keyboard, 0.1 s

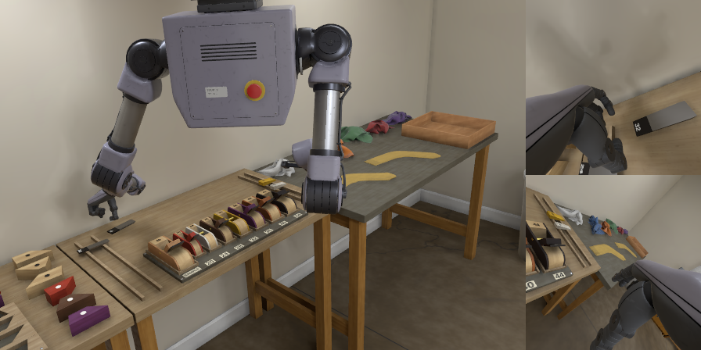R 154 677 1446, 14 99 6, 42 -11 90, 96, tips 15 -12 123, 26 105 124, 5 106 125, -16 106 122, -40 102 103. L -631 783 1529, -4 99 -9, 92 0 -40, 25, tips 15 -19 109, 23 -75 110, 5 -44 74, -11 -40 66, -27 -38 59. Base. Camera 1698, -2 39 92, 100 6 0

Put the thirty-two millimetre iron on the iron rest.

L> d7 f4 w15 i1 e2 l1 x1
